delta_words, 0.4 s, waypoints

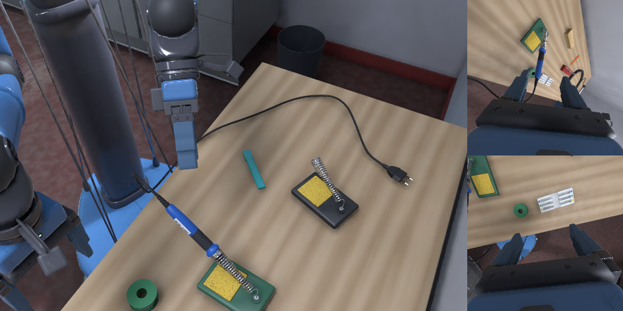R -251 554 255, 6 100 -8, -52 -4 -85, 94. L -78 528 446, 8 77 -63, 7 -64 -77, 64. Camera 1622, -1 76 65, 100 1 0

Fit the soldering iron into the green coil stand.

done
